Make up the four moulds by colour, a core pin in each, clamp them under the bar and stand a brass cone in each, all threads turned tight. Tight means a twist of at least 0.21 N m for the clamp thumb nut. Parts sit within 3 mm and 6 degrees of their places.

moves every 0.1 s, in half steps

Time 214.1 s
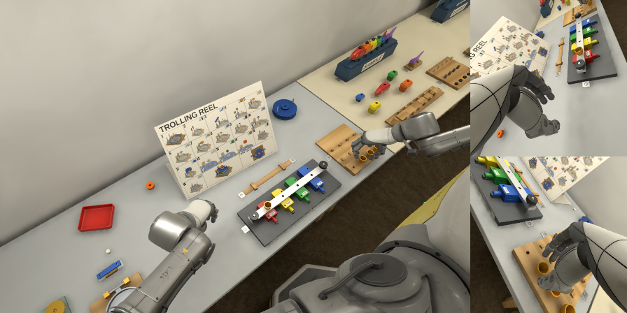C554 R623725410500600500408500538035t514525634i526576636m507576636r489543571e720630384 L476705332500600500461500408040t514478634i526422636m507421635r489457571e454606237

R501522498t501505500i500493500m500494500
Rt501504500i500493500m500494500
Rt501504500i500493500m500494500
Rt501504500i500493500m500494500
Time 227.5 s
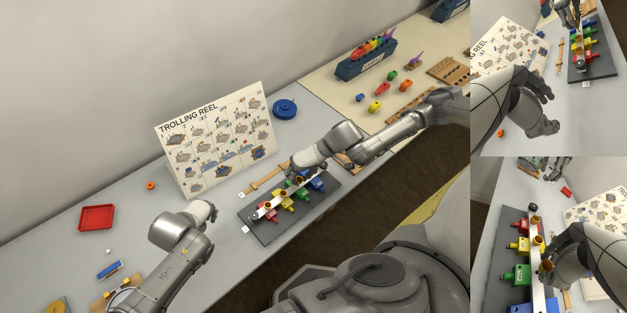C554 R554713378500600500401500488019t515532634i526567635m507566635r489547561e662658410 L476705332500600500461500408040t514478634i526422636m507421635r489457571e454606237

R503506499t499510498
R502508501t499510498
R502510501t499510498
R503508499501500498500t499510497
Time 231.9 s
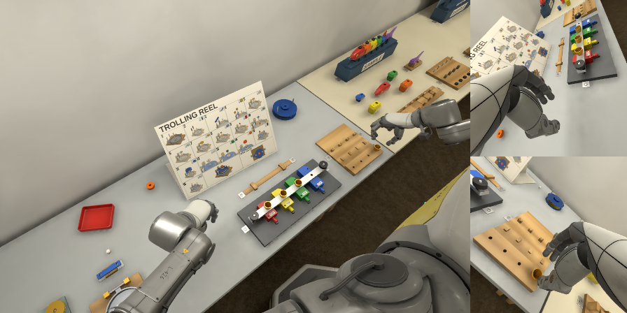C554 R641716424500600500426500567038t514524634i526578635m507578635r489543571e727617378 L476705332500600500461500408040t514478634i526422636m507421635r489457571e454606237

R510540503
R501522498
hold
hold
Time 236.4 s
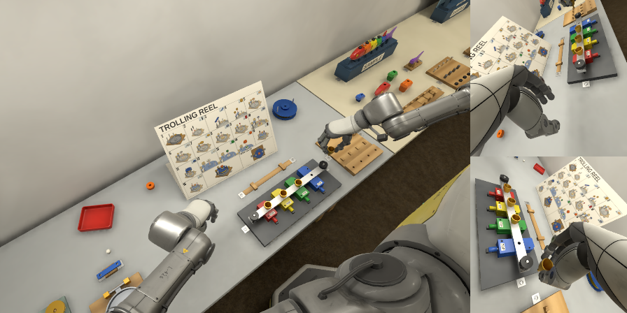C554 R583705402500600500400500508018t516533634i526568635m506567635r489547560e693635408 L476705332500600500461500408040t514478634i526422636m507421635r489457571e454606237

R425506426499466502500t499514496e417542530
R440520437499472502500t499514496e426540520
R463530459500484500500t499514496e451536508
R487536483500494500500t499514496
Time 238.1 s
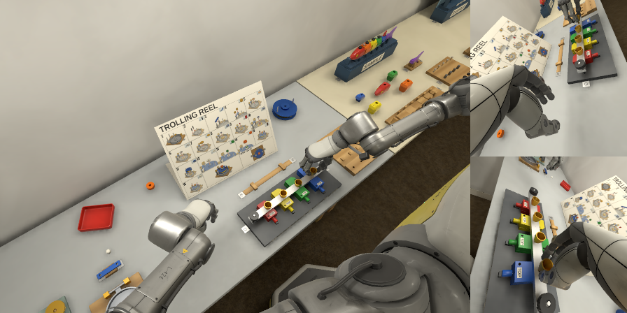C554 R569716389500600500401500487018t516533634i526568635m506567635r489547560e678648411 L476705332500600500461500408040t514478634i526422636m507421635r489457571e454606237

Rt498514496
Rt498514496
R502498501t498514496
R502502501t498514496
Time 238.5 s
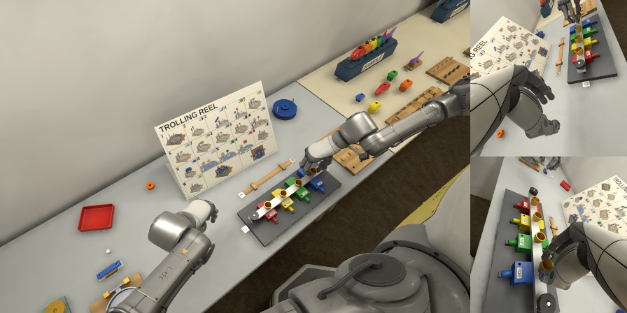C554 R569717389500600500401500487018t516533634i526568635m506567635r489547560e678648411 L476705332500600500461500408040t514478634i526422636m507421635r489457571e454606237

R503506499t498514496
R503510499t498514496
R503512499t498514496
R503508499t498514496
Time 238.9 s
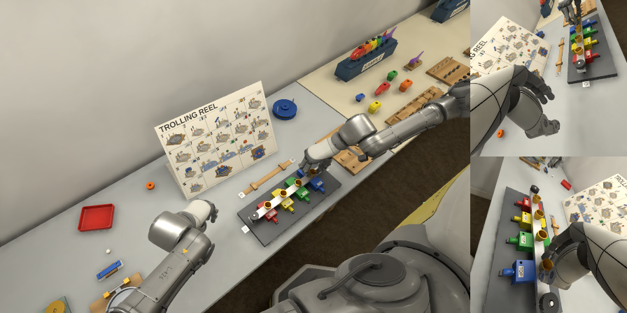C554 R569719389500600500401500487018t516533634i526568635m506567635r489547560e678649410 L476705332500600500461500408040t514478634i526422636m507421635r489457571e454606237

Rt498514496
Rt498514496
Rt498514496
Rt498514496
Rt497514496
Rt497514496
R503500499t497514496
Rt497514496
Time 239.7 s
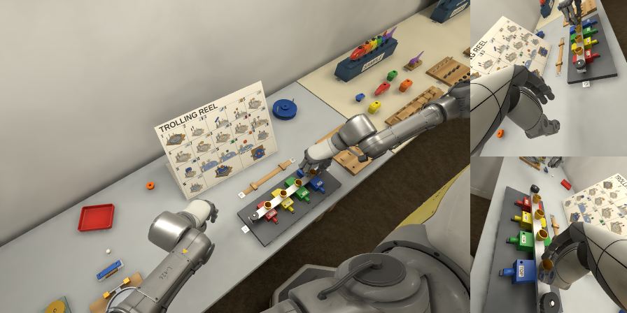C554 R569719389500600500401500487018t516533634i525568635m506567635r489547560e678650410 L476705332500600500461500408040t514478634i526422636m507421635r489457571e454606237

Rt497514496
Rt497514495
Rt497514495
Rt498510497i499495499m500497499
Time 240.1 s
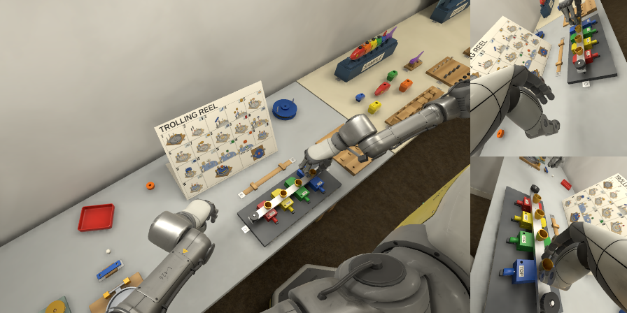C554 R569719389500600500401500487018t516533634i526568635m506567635r489547560e678650410 L476705332500600500461500408040t514478634i526422636m507421635r489457571e454606237

Rt499503500i500498500m500499500
Rt500500501i500501500m500501500
Rt500499500
Ri500501500m500501500
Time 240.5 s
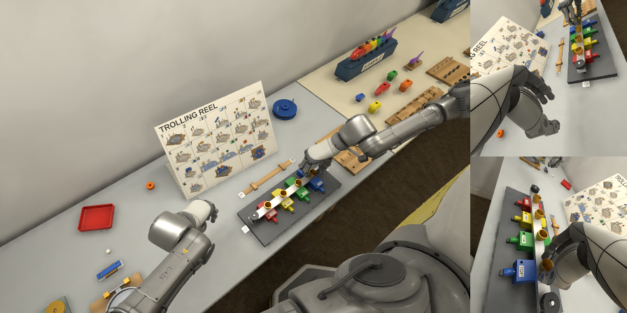C554 R569719389500600500401500487022t515531635i526569635m506568635r489547560e678650410 L476705332500600500461500408040t514478634i526422636m507421635r489457571e454606237

Rt500499500i500501500m500501500
R503494499t500497500i500504500m500504500
R503478499t499493500i500507500m500507500r500498504
R504462506t500499500i500502500m500502500r500499505
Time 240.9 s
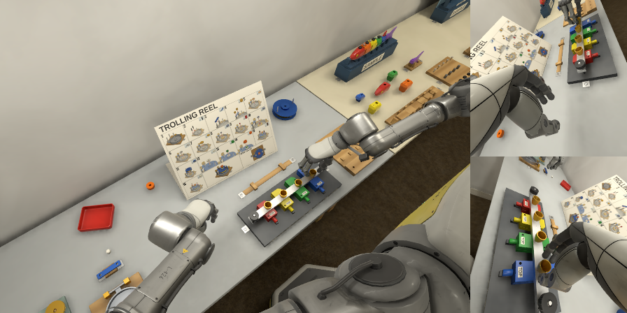C554 R569716389500600500401500487031t515526634i526575635m506573635r489545562e678649410 L476705332500600500461500408040t514478634i526422636m507421635r489457571e454606237

R514448523t500498500i500503500m500503500r500499506
R525444548t499496500i500505500m500505500r500499506
R539460575t499492500i500509500m500509500r500499505
R547480597t498490499i500511500m500511500r500499504
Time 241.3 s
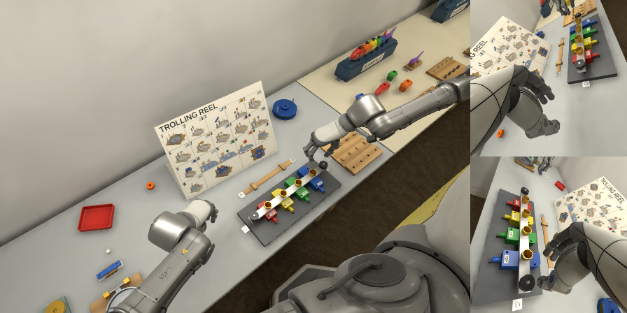C554 R575707402500600500401500487043t514521634i526581635m506580635r489544570e683635415 L476705332500600500461500408040t514478634i526422636m507421635r489457571e454606237

R552490607t498489499i500511500m500511500r500499502
R552492607t498489500i500511500m500511500
R552492605t499492500m500508500
R551490604500500500500i500503500
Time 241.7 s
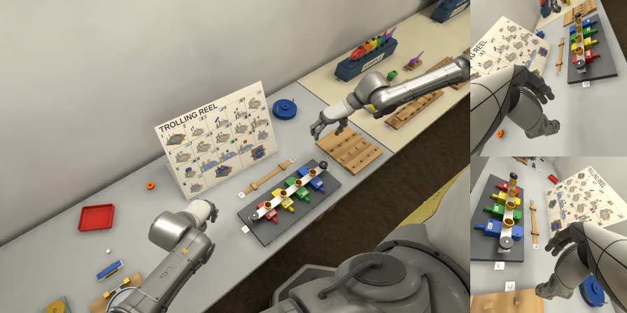C554 R586706425500600500401500487068t512509634i526594635m506593635r489543571e688617417 L476705332500600500461500408040t514478634i526422636m507421635r489457571e454606237

R549490602
R544492592
R534494565
R521494538
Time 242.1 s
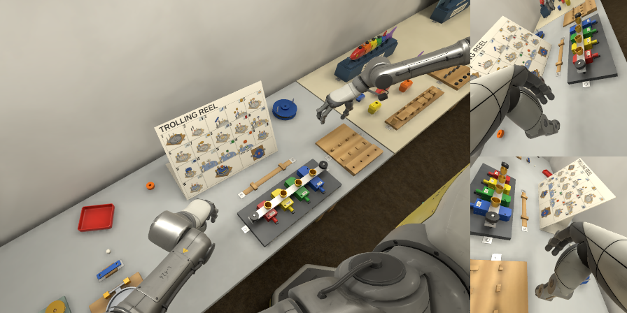C554 R594705443499600500401499487069t512509634i526594635m506594635r489543571e688608418 L476705332500600500461500408040t514478634i526422636m507421635r489457571e454606237

R510496516
hold
R501498498
R501498498
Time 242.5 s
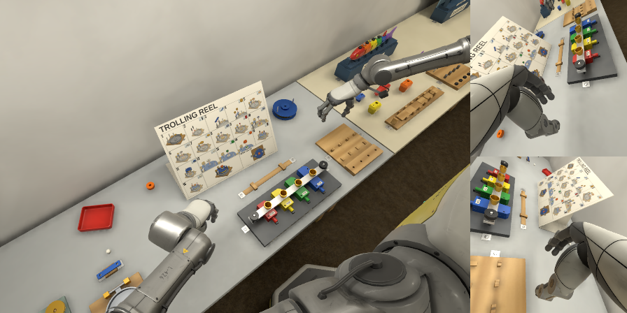C554 R595704444500600500401500487069t512509634i526594635m506594635r489543571e687608418 L476705332500600500461500408040t514478634i526422636m507421635r489457571e454606237

hold
hold
hold
hold
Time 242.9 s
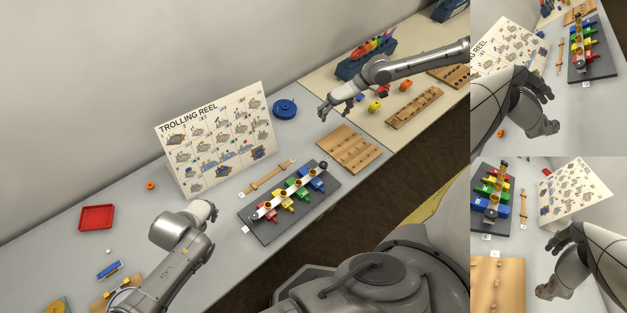C554 R595704444500600500401500487069t512509634i526594635m506594635r489543571e687608418 L476705332500600500461500408040t514478634i526422636m507421635r489457571e454606237

done
